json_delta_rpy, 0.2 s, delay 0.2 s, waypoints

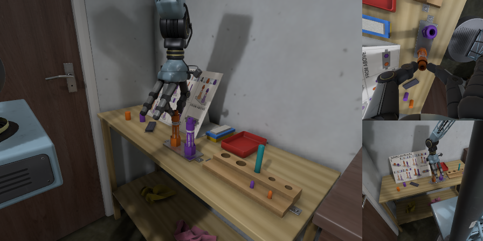R 588 70 957, 0 0 -100, -99 -14 0, 19, tips 0 -23 176, 30 125 157, 0 20 178, -30 124 157. Camera 134 -455 1179, 63 69 -36, 74 -67 1

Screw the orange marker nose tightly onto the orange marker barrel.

{"arm": {"position": {"x": -0.1, "y": 0.7, "z": -1.2}, "rotation": {"roll": 0.0, "pitch": 0.0, "yaw": -33.3}, "grip": 0.00, "thumb": {"thumb_x": 0.0, "thumb_y": 21.9, "thumb_z": -9.7}, "index": {"index_x": 0.0, "index_y": -7.1, "index_z": 6.1}, "middle": {"middle_x": 0.0, "middle_y": -32.3, "middle_z": -15.7}, "ring": {"ring_x": 0.0, "ring_y": -7.0, "ring_z": 6.0}}}
